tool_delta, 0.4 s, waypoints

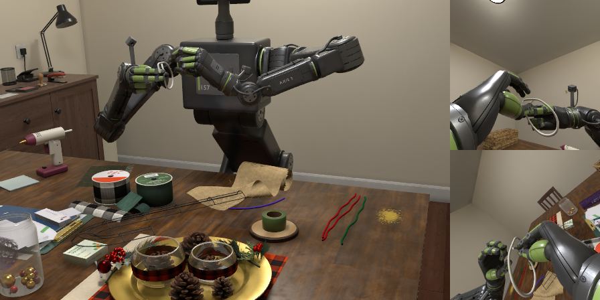R -188 241 1530, 88 0 -48, -48 -6 -88, 0, tips 15 39 126, 25 51 126, 6 52 126, -10 43 56, -22 42 51. L -143 213 1541, -95 8 29, 18 92 35, 21, tips 15 -29 124, 24 -65 125, 6 -65 125, -10 -40 66, -21 -39 60. Camera 580, -1 29 96, 100 3 0

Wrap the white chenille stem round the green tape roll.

R500500500500500500501t500514496i498494498m500494497r500499501l501499501 L508495504507498557499t500500500i500500500m500501500r500500500l500500500
